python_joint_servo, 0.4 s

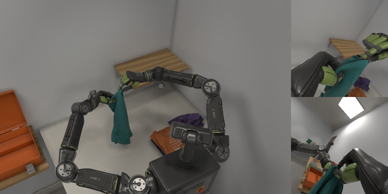R joints 133 19 -128 76 52 46 80, 507 91 473, 6 81 -59, 5 59 81, 0, tips 19 40 123, 16 56 125, 6 45 62, -10 43 56, -22 42 51. L joints 101 56 -76 91 128 -51 41, 519 130 399, -20 -86 -47, -97 23 -1, 0, tips 17 -44 122, 21 -59 125, 4 -58 125, -12 -53 122, -27 -55 109. Torso joints 364. Base. Camera -451 496 1429, 62 -36 -70, -46 -89 5
right.servo_j([2.330, 0.334, -2.237, 1.329, 0.904, 0.801, 1.404])
right.gripper.move(0.000)
right.move_thumb(0.019, 0.040, 0.123)
right.move_index(0.016, 0.056, 0.125)
right.move_middle(0.006, 0.045, 0.062)
right.move_ring(-0.010, 0.043, 0.056)
right.move_little(-0.022, 0.042, 0.051)
left.servo_j([1.761, 0.983, -1.326, 1.589, 2.232, -0.893, 0.711])
left.gripper.move(0.000)
left.move_thumb(0.017, -0.044, 0.122)
left.move_index(0.021, -0.059, 0.125)
left.move_middle(0.004, -0.058, 0.125)
left.move_ring(-0.012, -0.053, 0.122)
left.move_little(-0.027, -0.055, 0.109)
torso.move(0.364)
base.move(0.000, 0.000, 0.000)

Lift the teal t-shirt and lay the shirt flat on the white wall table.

right.servo_j([2.297, 0.362, -2.175, 1.340, 0.829, 0.767, 1.434])
right.move_thumb(0.017, 0.055, 0.117)
right.move_index(0.019, 0.040, 0.117)
right.move_middle(0.006, 0.045, 0.063)
right.move_little(-0.021, 0.042, 0.051)
left.servo_j([1.841, 1.033, -1.310, 1.601, 2.189, -0.897, 0.782])
left.move_thumb(0.017, -0.056, 0.117)
left.move_index(0.021, -0.048, 0.121)
left.move_middle(0.004, -0.053, 0.123)
left.move_little(-0.027, -0.056, 0.109)
